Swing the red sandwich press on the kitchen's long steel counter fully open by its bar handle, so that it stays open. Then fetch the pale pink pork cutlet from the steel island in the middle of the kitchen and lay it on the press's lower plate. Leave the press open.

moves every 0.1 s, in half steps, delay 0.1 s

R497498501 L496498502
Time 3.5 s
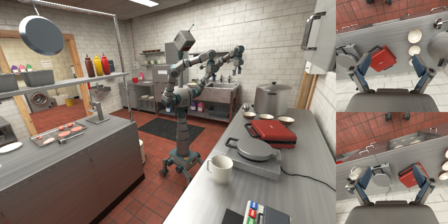C520 R581557558501600500573499568096e507530576 L655551607500600499573501568096e618536667

B503498495
B511491484
L496498495 B521482469
B530473454
B538466442
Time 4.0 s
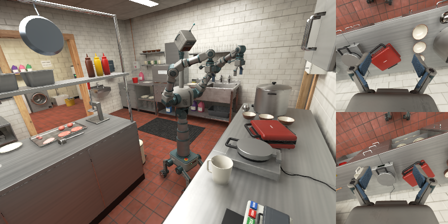C520 R578556552500600499577500564096e504530571 L654551598499600498577502564096e618536656

B543461435
R483498493 B545459432
B544460432
B540464437
B535470445
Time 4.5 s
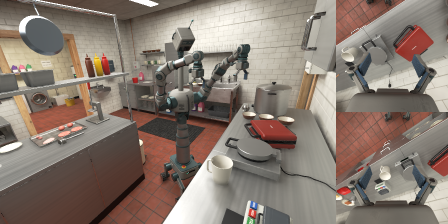C520 R547558508501600501590499544096e480531548 L631552534500600500590500544096e612536602

B527477457
B518485472
B508494488
hold
hold
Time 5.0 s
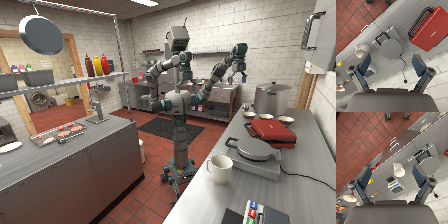C520 R525558489501600501595499531096e468530539 L613551503500600500595500531096e606536575

hold
hold
hold
hold
hold
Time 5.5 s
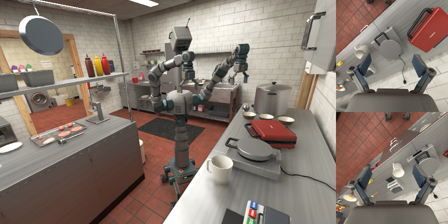C520 R528557491500600500595500531096e468530538 L615552505499600499595501531096e606536574

hold
hold
R501498503500518500500e501508487 L503508506497490501500
R499498502500538500500e496512479 L507520508496480500496e531502522
R499498502500560500500e494514474 L511526513494474499500e547506531
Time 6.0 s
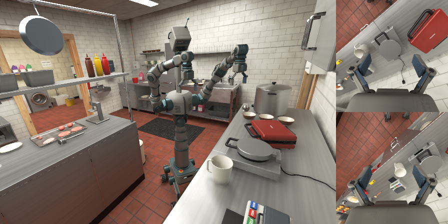C520 R527557491501600500597499526096e467531538 L615552505499600499594501534096e606536576

R501498503500578500500e498514476 L513530514491468500495e553508537
R498498503500594500500e500510484 L513534514488464500500e554514535
R498498503500604500500e503508490 L513536514489464499500e554520531
R498496503500606500500 L514534515489464499500e551524527
R497496501500604500500e505500499 L513532514491464500495e549526523
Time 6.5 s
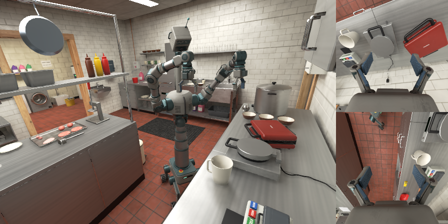C520 R527557491501600500587500451096e466533534 L618562508502600491580504561090e621539587

R498498503500590500500e500506488 L513534514491464500500e547528518
R493502500500574500500 L511534513490464501500e547532518
R469520489500558500500e469510485 L511536513490464501500e545536514
R444538482500544500500e439520474 L513534514491462500496e538532515
R429548475500536500500e428526473 L509534512491462500500e534532513
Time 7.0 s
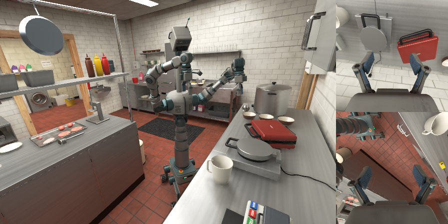C520 R525559490500600500527500404096e463533533 L623573511506598483554511583085e634546594

R426548476498534499500e431528476 L507532511491464500500e529528514
R431550476498536499500e436526482 L511534513491464500497e526526515
R432550477500536500500e440532480 L512534516491464500495e528528511
R434548478500536500500e444532482 L513534514489464499500e524526511
R432548477500536500500e446534485 L514534512489464499500e520526509
